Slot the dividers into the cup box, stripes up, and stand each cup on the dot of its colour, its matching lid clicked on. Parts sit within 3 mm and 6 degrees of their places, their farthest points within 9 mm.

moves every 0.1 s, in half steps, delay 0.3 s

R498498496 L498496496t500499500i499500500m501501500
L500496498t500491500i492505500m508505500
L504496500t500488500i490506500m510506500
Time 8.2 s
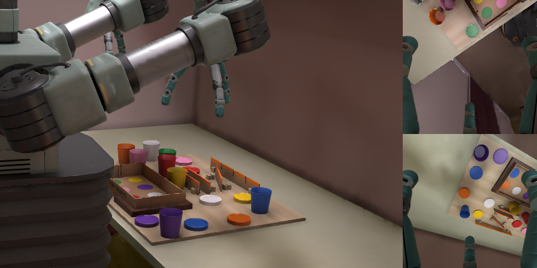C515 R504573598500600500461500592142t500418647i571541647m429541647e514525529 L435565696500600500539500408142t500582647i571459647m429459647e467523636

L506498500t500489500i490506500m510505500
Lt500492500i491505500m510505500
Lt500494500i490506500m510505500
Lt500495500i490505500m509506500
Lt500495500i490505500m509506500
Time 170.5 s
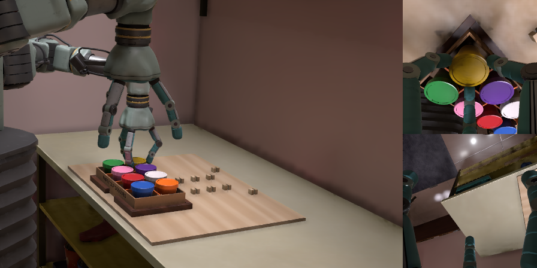C515 R471573529500600500543500590142t500418647i571541647m429541647e427525476 L461633684500600500597500525055t500535646i532482646m471482645e393567700

L465392517500474500500t500520501i517490501m482490501e464466501
L443376530500456500500t500525501i522487501m477487501e444464498
L427380539500444500500t500527500i524486500m475486500
L431408536500446500500t500525500i521488500m477487500
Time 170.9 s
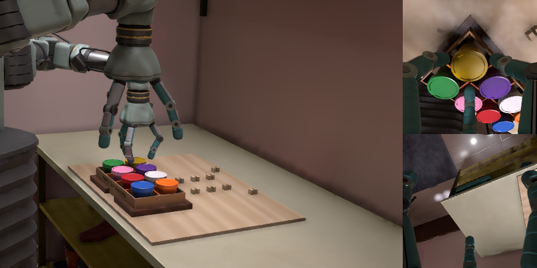C515 R472573529500600500543500590142t500418647i571541647m429541647e427525476 L460626685500600500596500527072t500544646i539478646m463478646e390563700

L445442530500458500500t500515500i514492499
L467472517500476500500t500507499
hold
hold
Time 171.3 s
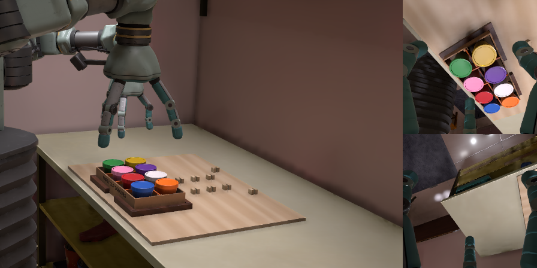C515 R471573529500600500543500590142t500418647i571541647m429541647e427525476 L450609690501600500585499553140t500578647i568461647m433461647e379559699

hold
hold
hold
hold
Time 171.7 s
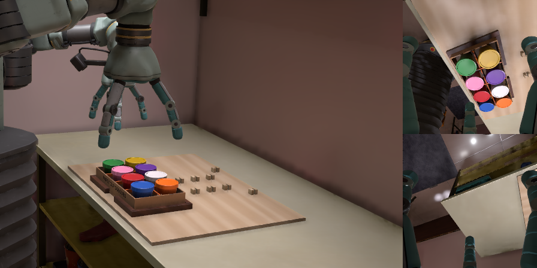C515 R471573529500600500543500590142t500418647i571541647m429541647e427525476 L448607692501600500581499559142t500582646i571459647m429459647e378558699

hold
hold
hold
hold
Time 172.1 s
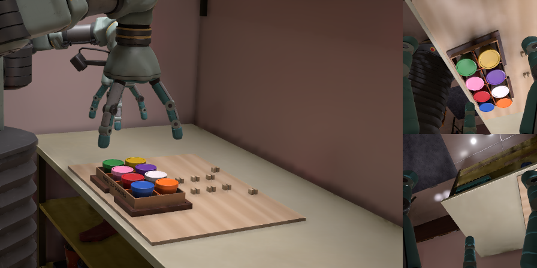C515 R471573529500600500543500590142t500418647i571541647m429541647e427525476 L448607692501600501581499559142t500582646i571459647m429459647e378558699

hold
hold
hold
hold
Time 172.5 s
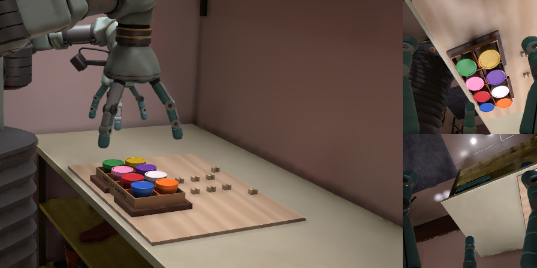C515 R471573529500600500543500590142t500418647i571541647m429541647e427525476 L448607692500600501581499559142t500582646i571459647m429459647e378558699

done
